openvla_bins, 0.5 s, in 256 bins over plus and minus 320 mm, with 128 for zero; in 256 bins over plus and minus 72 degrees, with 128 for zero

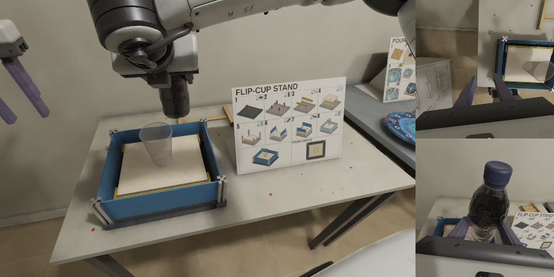R -82 -141 439, -1 -8 100, 100 -6 1, 69. L -390 -54 398, 0 73 68, 92 -26 29, 50. Base. Head -23 43. Camera 1349, 0 -73 -68

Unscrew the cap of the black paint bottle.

100 156 107 125 97 94 122 140 125 113 131 137 133 109 128 128 128 128 128
